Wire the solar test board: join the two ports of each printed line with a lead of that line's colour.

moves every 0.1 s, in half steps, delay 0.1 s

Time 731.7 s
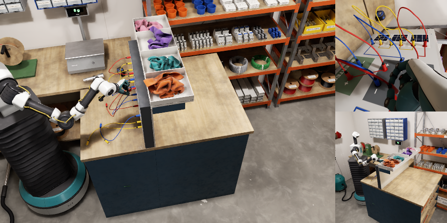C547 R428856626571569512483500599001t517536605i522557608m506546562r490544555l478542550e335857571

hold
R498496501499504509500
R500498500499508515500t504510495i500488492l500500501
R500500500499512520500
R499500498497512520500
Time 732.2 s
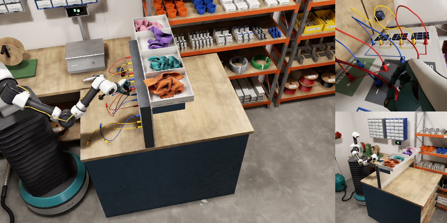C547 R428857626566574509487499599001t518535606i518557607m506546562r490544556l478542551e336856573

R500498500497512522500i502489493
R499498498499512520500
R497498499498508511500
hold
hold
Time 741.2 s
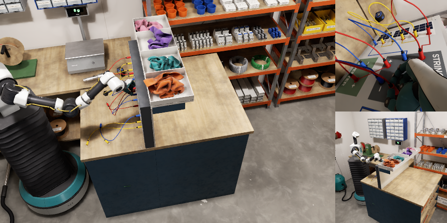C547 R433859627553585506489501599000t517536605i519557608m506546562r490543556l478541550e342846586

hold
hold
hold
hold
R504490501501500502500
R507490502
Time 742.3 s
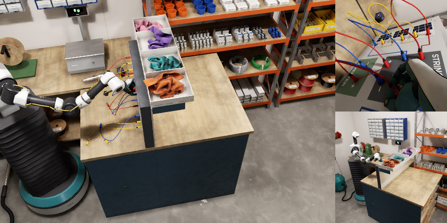C547 R433858627553585506488500599000t518536605i519557608m506546562r490543556l479541550e342845586

hold
R511490500
R513490502499500503500
R515490501
R518490502500500500500
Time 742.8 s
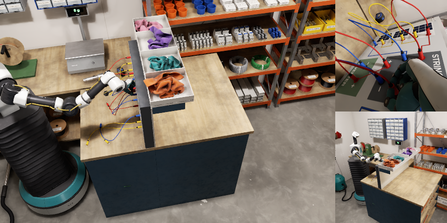C547 R434858627552585507487500599000t518536605i519557608m506546562r490543556l479541550e343845587

hold
hold
hold
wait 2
R518490502499502504500
hold
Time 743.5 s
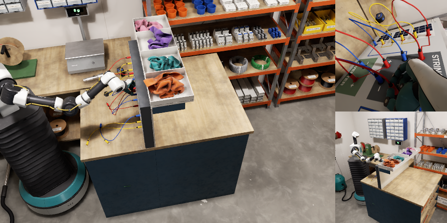C547 R434858627554584508486500599000t518536605i519557608m506546562r490543556l479541549e343844587

R520490503
R522490503
R522490503
hold
hold
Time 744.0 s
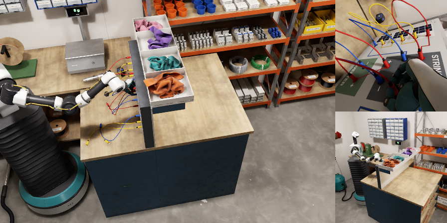C547 R434858627553584508485500599000t519536605i519557608m506546562r490543555l479541549e343843587

hold
hold
hold
hold
R511492502t502520488i504479486l499500501
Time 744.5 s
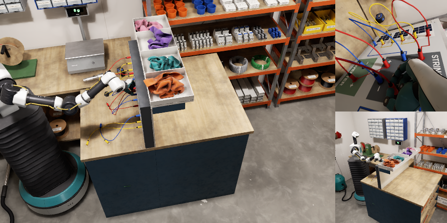C547 R434858627554584508485500599000t519536605i519557608m506546562r490543555l479541549e343843587

R501492504499504503500t500509496i501490495l500500501
R496494501502502487500t500499500i500501500l501500500
R492494501504500471500t500497500i500503500l501500500
R487494500505500462500t500496501i500504500l500500499
R485496501506498459500t500494501i500506500m500499504r500499504l500499503
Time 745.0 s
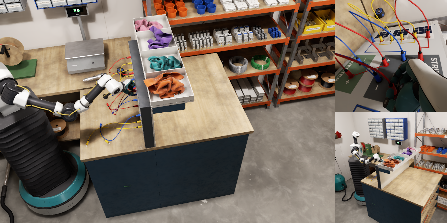C547 R434858627566575509486500599004t519534605i518560608m506546562r490543556l479541549e340851581

R484496502506498457500t499494501i499505500m500499506l501499506
R483496500508498457500t499498501i499503500r500498507l500500506
R483496500507498455500m500500506l500499505
R487496498507498455500m500500505r500500503
R487498498506496457500m500499505r500500502l500500502
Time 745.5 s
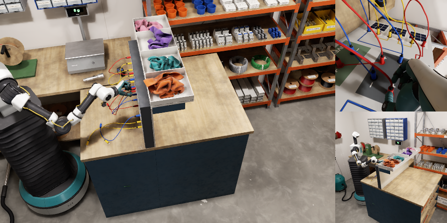C547 R432856627589543514484500599011t518529607i517565608m506544570r490541563l479540556e330863566

R487498498506496459500m500500502r500500502l500500502
R491496499505498473500m500500502r500500502
Rm500500501r500500502l500500502
R497496503
Rr500499501l500500501
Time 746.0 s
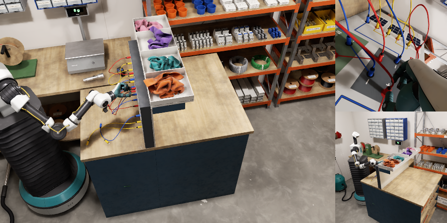C547 R431855627596521517483500598010t518529607i517565608m506544574r490541566l478539559e323868558

Rt500505500i501495500
R498498501
R498502501i501495500
Ri501495500
Ri500495500
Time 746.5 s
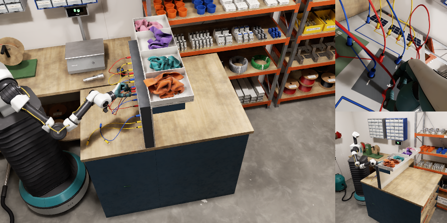C547 R431856627596521517482500598003t518534607i519560608m506544574r490540566l478539559e323868559

Rt500501500i500495500
Rt500503500i500495500
Ri501495500
Rt500499499i500499499
R500494500t500505497i501494497m500500499r500500499l501500499
R503492501t501510494i502490493m500500497r500500497l501500497
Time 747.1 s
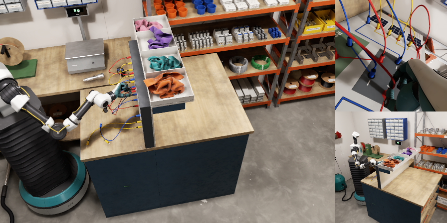C547 R431856627596521517482500598000t518535607i519554609m506544574r490540566l478539559e323868559

R507494502t502514493i503487492
R513496502m500500497r500500497
R520498503m500500497r500500497l500500498
R527500503m500500497l501500498
R532502505t500514493m500500497r500500497l501501498
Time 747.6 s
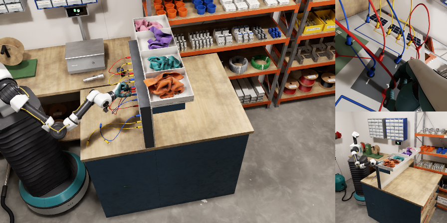C547 R431856627596521517482499598000t519534607i519554607m507544570r490540562l479539556e324868560

R536504506m500500497r500500497l500501498
R536504504
R542504504m500500497r500501497l500500498
hold
R540504505m500501497l500501498
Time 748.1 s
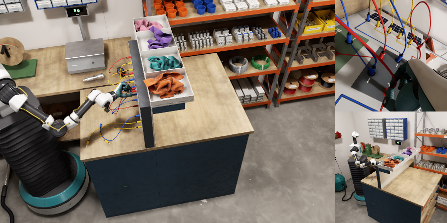C547 R433856627596521518482499598000t520535604i519556606m507544565r490540559l479540553e325867563

hold
Ri502486495r499501499
R536502504t499510498i502489497r500501499
R518500504t499503499i500496499r500501500
R501498504t499499500i499500500m500500501r500499501
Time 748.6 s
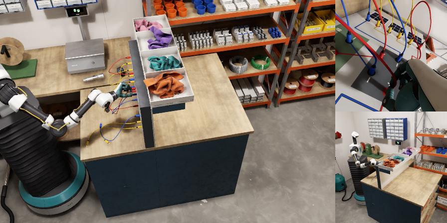C547 R433856627596521518482499598000t520535603i520556605m507545563r490541557l478541551e326867564

R499498503t499496501i498503501
R498494505i499503501
R492486503496498501500
R483478500491494505500t500497501i499503501
R455474493481484513500
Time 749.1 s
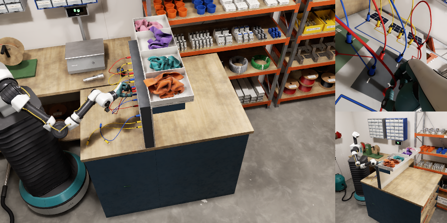C547 R433855627596522517482500598004t520532604i519558606m507545563r490540557l478541551e325867561

R425478487473474520500t499500501i500503501m500499504r500500503l501498502
R403496480469466526500t498500502i499504502m500500506r500499504l500498505
R394518477469462526500t498500502m500500506l500499504
R393540475473458525500m500500506r500501504l500499503
R400554477477456523500r500501504l500500502
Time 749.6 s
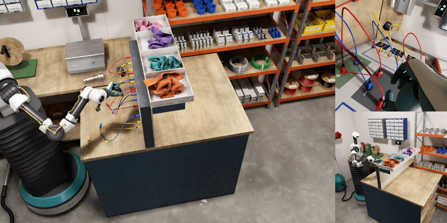C547 R414855624585543531459517590008t519531606i518562607m507545569r490539561l478539555e326854542

R407564478481456524500
R411572477485456523500m499500502r500500502l501500502
R415576476489456521500r500500502l501500502
R418576474490456519500m500499501
R418576474494456517500l500500502
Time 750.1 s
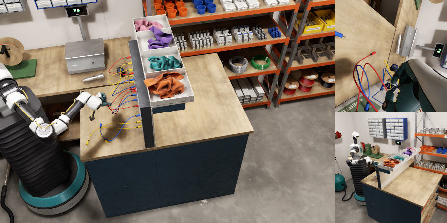C547 R390873618559563550426519564008t518531606i518563608m506544574r490540565l479539558e323833526

R416576473496456518500l500500501
R414574474501456519500
R416570473502454518500
R420560472507452519500
R429548475509452520500
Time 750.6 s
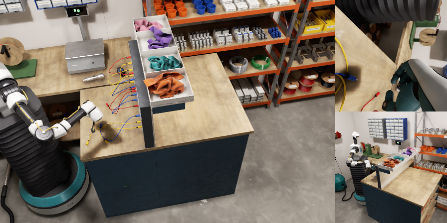C547 R367893611525571566405507529007t518531606i518563608m507543574r490540566l479539560e320839525

R454528485508460516500
R479512495506472511500
R494502500502486506500
hold
hold
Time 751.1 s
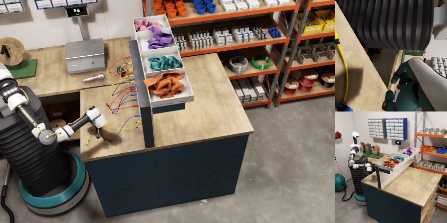C547 R356900607496567574400494500007t518531606i518563608m507543574r490540566l479539560e318853533

hold
hold
R500498500
hold
hold
R499498503
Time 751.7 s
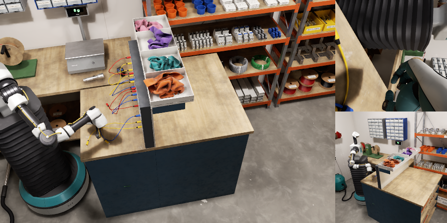C547 R356900607496567574400494500007t518531606i518563608m507543574r490540566l479539560e318854533

hold
hold
B501497504
B502487515
B504476527
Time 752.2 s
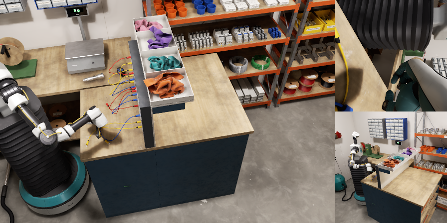C547 R357900608495567574400494499007t518531606i518563608m507543574r490540566l479539560e318854533

B506470534
B506472532
B503481521
hold
hold
